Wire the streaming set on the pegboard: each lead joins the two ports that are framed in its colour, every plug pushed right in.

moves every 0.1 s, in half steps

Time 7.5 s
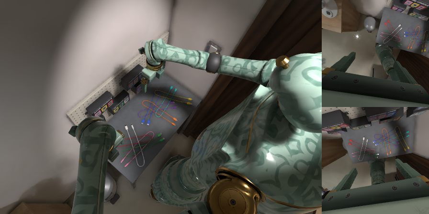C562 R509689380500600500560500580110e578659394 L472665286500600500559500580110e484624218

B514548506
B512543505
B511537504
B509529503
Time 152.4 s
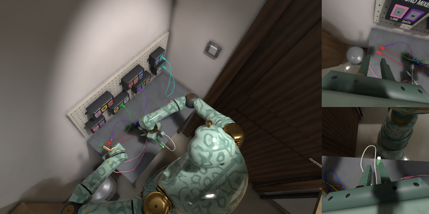C562 R534803347545587478456500410022e573738388 L455779321462587533565500576030e441712242

R499536489500546500500
R500538494500534500500
R501524498500518500500
R500508500
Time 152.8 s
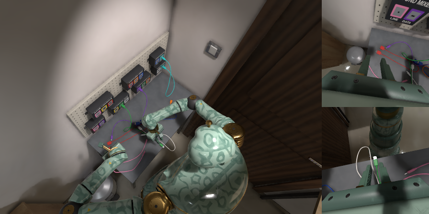C562 R534809346539587469438500422022e578744389 L455779321462587533565500576030e441712242

hold
R501498498500500500500
hold
R502504499
R506524493500504500500
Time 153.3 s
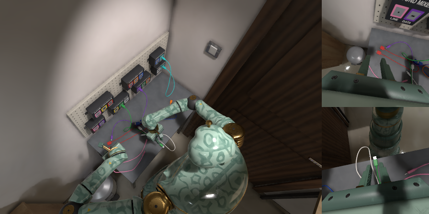C562 R534810345539586469437500422022e578744388 L455779321462587533565500576030e441712242

R511544489500506500500
R511542491500508500500
R508532494499508502500
R505528495
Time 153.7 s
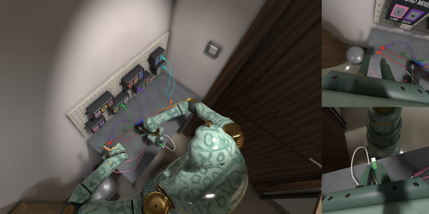C562 R536819344537586466433500425022e580750386 L455779321462587533565500576030e441712242

R502528499
R500524500
R500518500
R500512500
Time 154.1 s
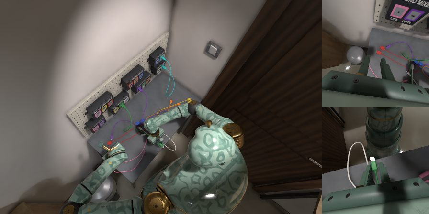C562 R536823344537586466433500426022e581753385 L455779321462587533565500576030e441712242

R500508500
hold
R500506500500500500478
hold
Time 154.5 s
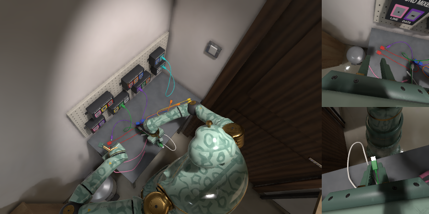C562 R537823344538586466433501426014e580753384 L455779321462587533565500576030e441712243

hold
hold
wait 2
R499464502499506502500
R496422505499516502500
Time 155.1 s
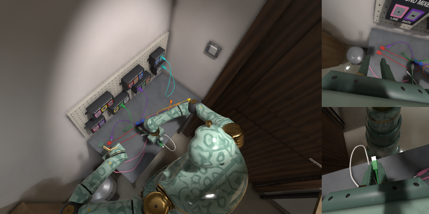C562 R536821344537587466432500427014e581751386 L455779321462587533565500576030e441712242

R495404511500536500500
R495402517500554500500
R491406525498564499500
R490416530498566499500
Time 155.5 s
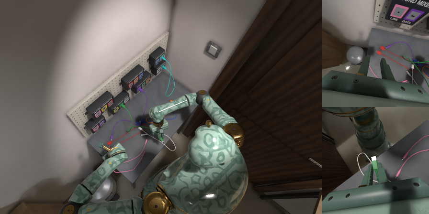C562 R534798349519587454408500461014e590740396 L455779321462587533565500576030e441712242

R489426532498564499500
R487430534498566499500
R488436538498566499500
R486444542500564500500
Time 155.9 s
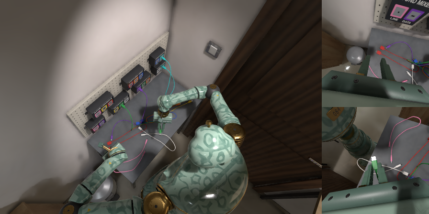C562 R531784357494587450401500511014e603731402 L455779321462587533565500576030e441712242

R486448544500562500500
R485450546498562499500
R486454550498564499500
R487458555500564500500
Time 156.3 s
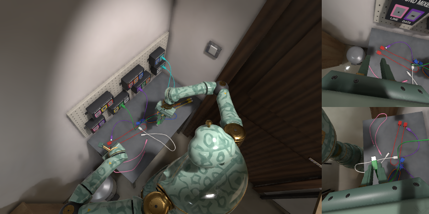C562 R528774366475586457414500551014e613725404 L455779321462587533565500576030e441712242

R487462556500564500500
R486466560500564500500
R486468565500564500500
R486472567500564500500
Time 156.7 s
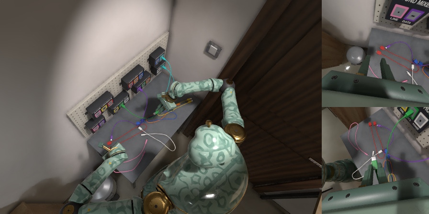C562 R525766382456586477454500589014e620719404 L455779321462587533565500576030e441712242

R485478569500562500500
R487482571500564500500
R485488577502564499500
R484494581502564499500
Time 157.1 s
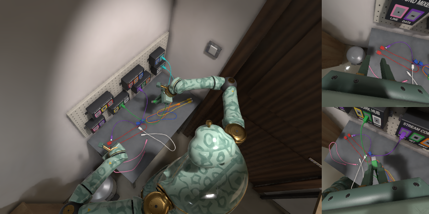C562 R522762398450587500501500600014e621715405 L455779321462587533565500576030e441712242

R484502583500564500500
R483508586500564500500
R479518585500562500500
R474524582501558502500
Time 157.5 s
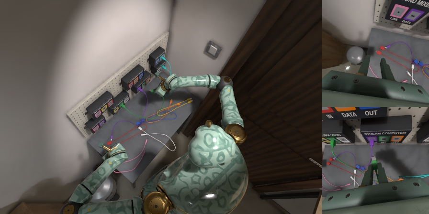C562 R517765417456587523547501588014e615714405 L455779321462587533565500576030e441712242

R471528569502544501500
R471526554502528501500
R481516530502514501500
R494506509
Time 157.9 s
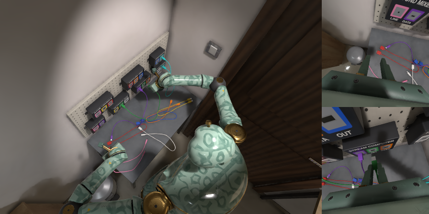C562 R512769427460586531562500578014e606717405 L455779321462587533565500576030e441712243

R500500500500500500500
hold
hold
hold
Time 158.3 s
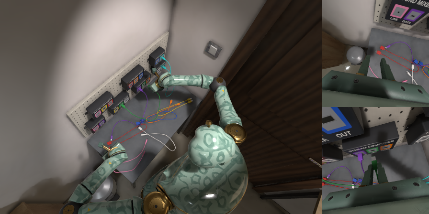C562 R512769427460586531562500578014e606717405 L455779321462587533565500576030e441712242

hold
hold
R493520502
R485536508
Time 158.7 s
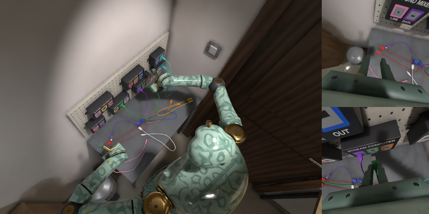C562 R511773428460586531562500578014e605718404 L455779321462587533565500576030e441712242

R484532512
R484518512
R487508511
R489502509
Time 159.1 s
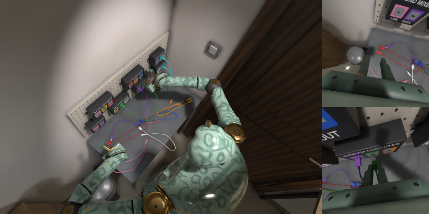C562 R508776430460586531562500578014e601721404 L455779321462587533565500576030e441712242

R490498506
R493498504
R495498505
R492498506
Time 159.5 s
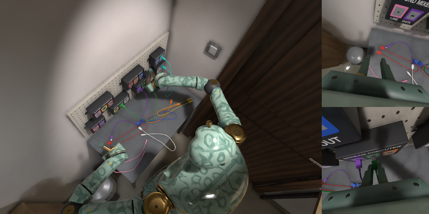C562 R507776431461587531562500578014e599721403 L455779321462587533565500576030e441712243

R489498509
R487498511501500502500
R486500515
R483500516
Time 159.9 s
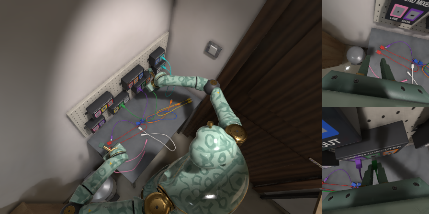C562 R507776431462587530562501578014e598721403 L456779321462586533565500576030e441712243

hold
hold
R494500507
R504500499
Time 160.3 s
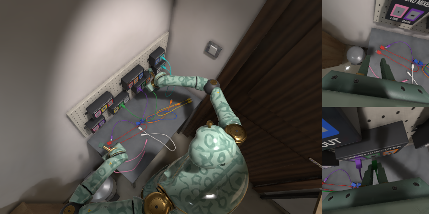C562 R507776431461587531562500578014e598721403 L455779321462587533565500576030e441712242

R507500496
R508500492
R503500497497500497500
R498502501495500495500
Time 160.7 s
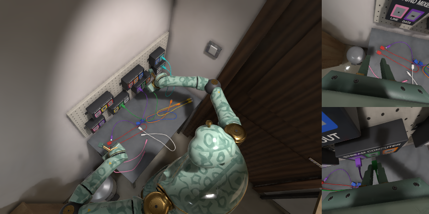C562 R507777431461587530562501578014e600721404 L455779321462587533565500576030e441712242

R493500504
R494500507e490492499
R495498505
R492498506
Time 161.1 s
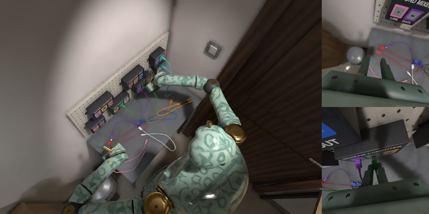C562 R507777431463588529562501578014e598720403 L455779321462587533565500576030e441712242

R490498508
R489498511
hold
R489500511
R489500511503500503500
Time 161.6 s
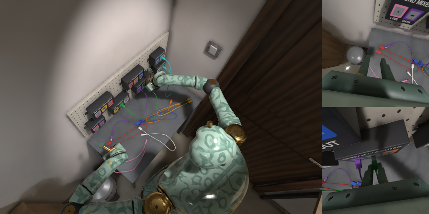C562 R507777431464589528562501578014e597720403 L455779321462587533565500576030e441712243

hold
R489500509
R497500503
R504500499
R507500496
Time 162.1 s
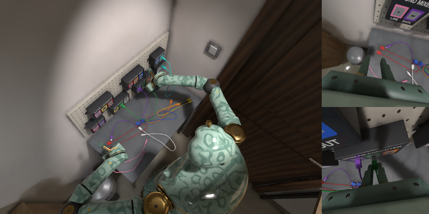C562 R507777431463588529562500578014e598720403 L455779321462587533565500576030e441712242

R506500493503500503500
R502500499514500516500
R496500505523500529500
R495500505516500523500
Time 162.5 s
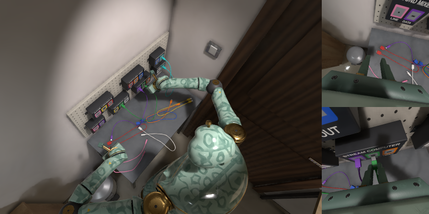C562 R507777431453580537562500578014e604723404 L455779321462587533565500576030e441712242

R495498503
R493498504
R493498504
R492500506
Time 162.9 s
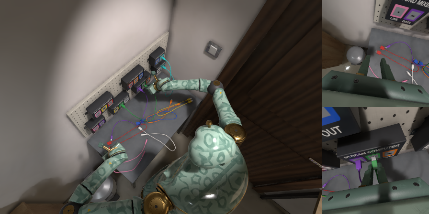C562 R506777432450577539562501578014e605724404 L455779321462587533565500576030e441712243

R490500508
hold
hold
R489502509503500505500
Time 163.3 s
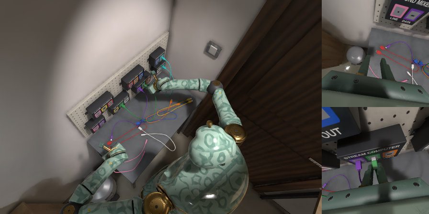C562 R506777432450578539562501578014e604723404 L455779321462587533565500576030e441712243

R487502509506500508500
R487502509506500508500
R487502509506500508500
hold
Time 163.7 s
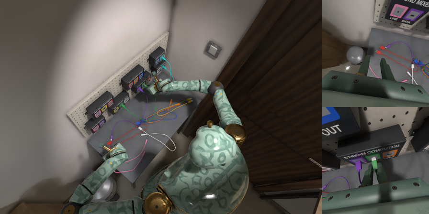C562 R506777432447574541562501578014e605725403 L455779321462587533565500576030e441712243

R489500509500500500500
hold
hold
hold
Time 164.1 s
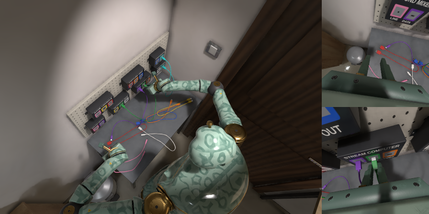C562 R506777432448575541562501578014e605725403 L455779321462587533565500576030e441712242

R485498510494500492500
R482496512486500482500
R480498513491500487500
R480500513
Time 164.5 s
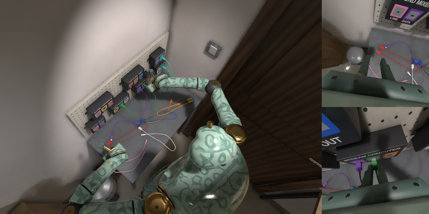C562 R505776432456583535563500578014e600722403 L455779321462586533565500576030e441712243

R482504514504500507500
R482504514508500510500
R482504514505500505500
R482502512501498502500
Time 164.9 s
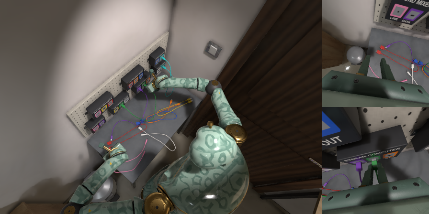C562 R505776433454581536563501578014e600722403 L456779321462586533565500576030e441712243

hold
R482502512501500502500
hold
hold
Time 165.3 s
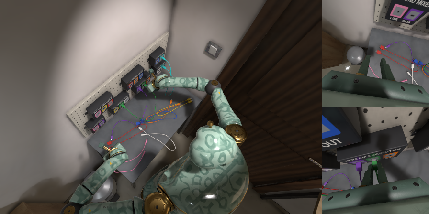C562 R505776433455582535562501578014e600722403 L455779321462586533565500576030e441712243

R482502512501500502500
R482504512503498503500
R482506514512498509500
R484508512517498513500
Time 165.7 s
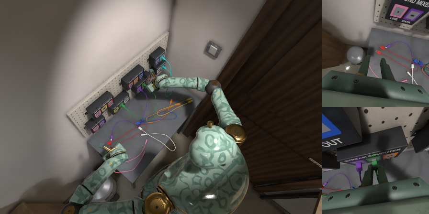C562 R505776433454581537562500578014e601722403 L455779321462586533565500576030e441712243

R484504512499502502500e488494499
R485502510480504490500
R483504510489502495500
R487508509511498507500
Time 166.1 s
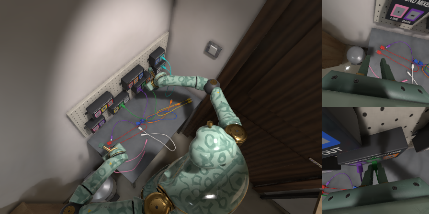C562 R504776433457584533563502577014e598720403 L455779321462587533565500576030e441712242

R490508506512496509500
hold
hold
hold
hold
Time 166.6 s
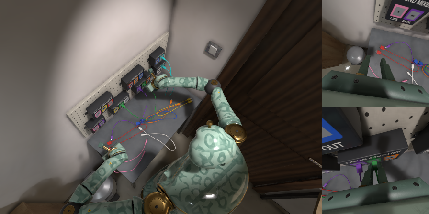C562 R504776433454581536562500578014e600721403 L455779321462587533565500576030e441712243

R487506509
R482508512
hold
hold
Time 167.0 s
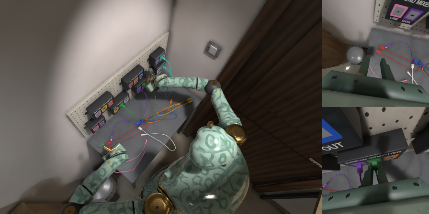C562 R504776434454581536562500578014e599721403 L456778321462586533565500576030e441712243

hold
R484506512499500502500
hold
R482510512508502517500
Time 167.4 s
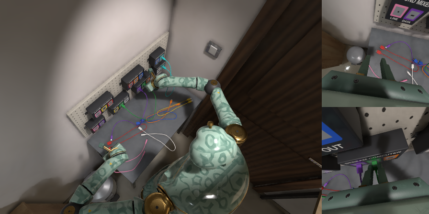C562 R504776434455582535562501578014e599721403 L455779321462586533565500576030e441712243

R482512512514504525500
R484508514499500496500
R486504513483494464500
R485508510492496483500
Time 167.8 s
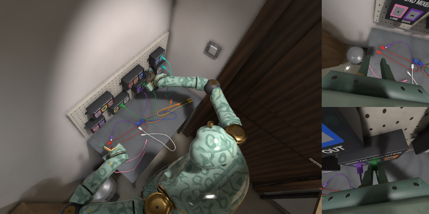C562 R504776434459585533562499579014e596719403 L455779321462586533565500576030e441712242

R485510510508500517500
R485510510511502522500
hold
hold
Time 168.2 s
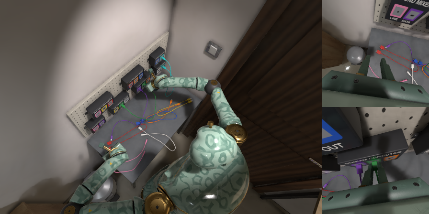C562 R504776434454581537562500578014e599721403 L455779321462586533565500576030e441712242

hold
R485506510500500500500
R482506512497498495500
R484504512490496483500
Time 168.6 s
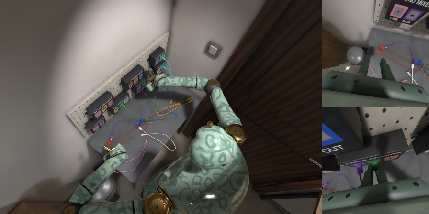C562 R504776434456583535562500578014e598720403 L455779321462586533565500576030e441712243

R484502512489496478500
R482508514506502508500e500500500
R482514514520506541500
R484510512513502528500
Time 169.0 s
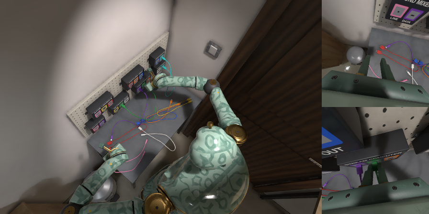C562 R504776434457583535563500578014e599720403 L455779321462586533565500576030e441712243

R485508510502498501500
R485508510500498494500
R485508510500498500500
R485508510
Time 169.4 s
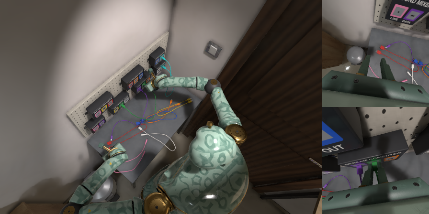C562 R503776434453581537562501578014e599720403 L455779321462586533565500576030e441712243

hold
R485508508
R491506504
R498506501502500501510
